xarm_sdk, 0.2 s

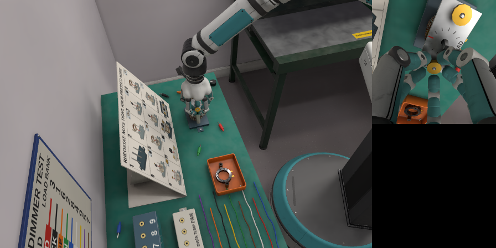R 687 35 95, 0 0 -100, -99 16 0, 24, tips 0 -20 147, 19 -6 147, 12 16 147, -12 16 146, -19 -6 147. Camera 555 717 884, 16 -60 -78, -98 -17 -7
arm.set_servo_cartesian([686.8, 34.5, 94.8, 179.7, 0.0, -99.0])
arm.set_gripper_position(130)
arm.move_thumb(0.0, -20.1, 147.0)
arm.move_index(19.1, -6.0, 147.1)
arm.move_middle(12.0, 16.0, 146.6)
arm.move_ring(-12.1, 16.3, 146.5)
arm.move_little(-18.8, -6.4, 146.9)

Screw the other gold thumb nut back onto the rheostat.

arm.set_servo_cartesian([686.0, 34.1, 91.7, 179.8, 0.0, -99.1])
arm.set_gripper_position(18)
arm.move_thumb(0.0, -14.7, 147.0)
arm.move_index(13.4, -4.1, 147.0)
arm.move_middle(9.1, 12.0, 146.6)
arm.move_ring(-9.1, 12.4, 146.4)
arm.move_little(-13.9, -4.5, 146.8)
